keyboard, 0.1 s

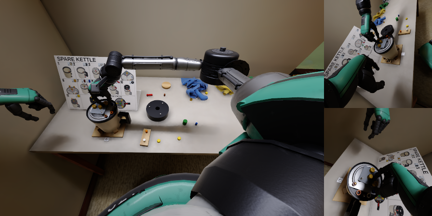R -253 396 354, 0 100 0, -98 0 22, 9, tips 7 29 125, 26 60 126, 7 45 70, -10 42 61, -21 41 56. L -447 369 256, -1 100 0, -75 0 -66, 22, tips 15 -21 124, 15 -73 125, 6 -43 74, -10 -40 66, -21 -39 60. Base. Head -32 48. Camera 567, 2 78 63, 100 -3 0

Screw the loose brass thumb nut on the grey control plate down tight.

R> x9 thumb 3 3 0 index -2 -3 -1
